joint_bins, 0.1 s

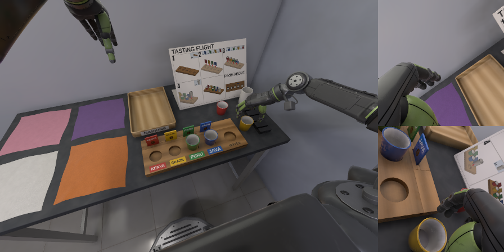R joints 54 83 -63 92 113 -55 -51, 439 -422 77, 0 0 -100, 66 75 -1, 74, tips 15 2 125, 24 91 126, 7 92 126, -10 40 66, -22 39 60. L joints 103 15 -65 72 62 -99 51, 588 51 372, 0 0 -100, -100 0 0, 96, tips 15 12 123, 21 -106 124, 4 -106 125, -13 -107 122, -28 -104 102. Torso joints 437. Base. Head -18 50. Camera 97 -26 552, 61 -20 -77, -31 -95 0

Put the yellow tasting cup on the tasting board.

126 128 127 128 128 130 127 198 128 128 128 128 128 128 128 128 128 128 128 128 128 128 128 128 128 128 128 128 128 128 255 128 128 128 128 128 128 128 128 128 128 128 128 128 128 128 128 128 128 128 128 128
